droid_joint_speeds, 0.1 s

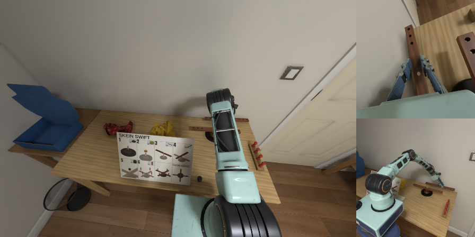R joints -6 74 -22 59 -24 39 110, 723 -214 72, 20 -58 -79, -98 -6 -20, 30. Torso joints 394. Base. Camera 0 144 781, 68 8 -73, 11 -99 0

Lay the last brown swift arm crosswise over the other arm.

[-0.25, -0.80, -0.11, 1.30, -0.35, -0.89, -0.36, 0.99, 0.000, 0.000, 0.000, 0.00]
